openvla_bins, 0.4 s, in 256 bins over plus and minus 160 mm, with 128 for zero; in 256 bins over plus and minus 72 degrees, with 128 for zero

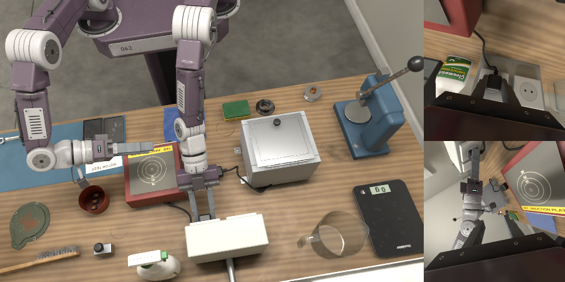R -182 20 902, 92 -7 38, -37 15 92, 52. L -20 216 912, 15 96 23, 99 -16 1, 35. Camera 1016, -5 -45 -89

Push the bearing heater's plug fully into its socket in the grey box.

128 129 127 128 128 128 121 127 122 132 130 128 129 58
